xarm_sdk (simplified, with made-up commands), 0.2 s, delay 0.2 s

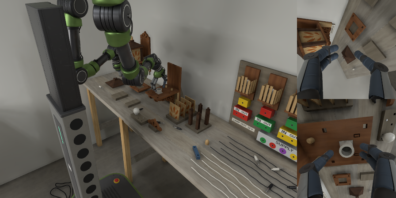R 563 100 977, -2 0 -100, -100 0 2, 65, tips 0 -41 145, 12 41 147, -12 40 147. L 444 380 1054, 62 42 -66, -54 -38 -75, 40, tips 0 29 146, 12 -28 146, -12 -28 147. Base. Camera -337 -1033 1711, 50 71 -50, 81 -59 -3
right.set_servo_cartesian([562.6, 100.0, 976.6, 179.1, 0.2, -90.0])
right.set_gripper_position(438)
right.move_thumb(0.0, -41.4, 145.1)
right.move_index(11.5, 40.8, 146.7)
right.move_middle(-11.5, 40.5, 146.8)
left.set_servo_cartesian([443.5, 379.8, 1053.6, -131.3, -0.6, -55.5])
left.set_gripper_position(267)
left.move_thumb(0.0, 28.9, 145.6)
left.move_index(11.5, -27.9, 146.3)
left.move_middle(-11.5, -27.8, 146.5)
base.move(0.0, 0.0, 0.0)

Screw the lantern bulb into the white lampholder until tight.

right.set_servo_cartesian([506.9, 73.9, 1011.7, 168.9, -0.2, -84.6])
right.set_gripper_position(448)
right.move_thumb(0.0, -42.2, 145.1)
right.move_index(11.5, 41.8, 146.7)
right.move_middle(-11.5, 41.4, 146.8)
left.set_servo_cartesian([443.4, 379.7, 1053.6, -131.2, -0.5, -55.5])
left.set_gripper_position(269)
left.move_thumb(0.0, 28.9, 145.9)
left.move_index(11.5, -27.6, 146.1)
left.move_middle(-11.5, -27.2, 146.3)
base.move(0.0, -0.1, 0.0)
